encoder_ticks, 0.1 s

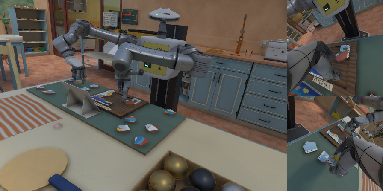R joints 91 70 -87 101 135 -61 -63, 598 -226 81, -1 -1 -100, -17 99 -1, 29, tips 13 18 134, 17 79 136, 7 48 74, -11 45 65. L joints 80 50 -64 94 125 -91 -80, 581 128 73, 4 3 -100, 79 61 5, 38, tips 12 -13 134, 17 -88 135, 6 -47 80, -11 -43 71. Torso joints 528. Base. Camera 1250 690 444, -77 -52 -37, -58 81 8
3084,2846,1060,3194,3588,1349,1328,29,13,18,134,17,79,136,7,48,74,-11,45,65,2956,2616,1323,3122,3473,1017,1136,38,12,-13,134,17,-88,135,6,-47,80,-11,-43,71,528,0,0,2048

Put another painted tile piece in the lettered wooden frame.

3128,2865,1005,3316,3509,1505,1536,14,13,23,133,16,74,135,7,47,74,-11,44,66,2928,2688,1335,3189,3484,1057,1180,38,12,-13,134,17,-88,135,7,-47,80,-11,-43,71,528,0,0,2048
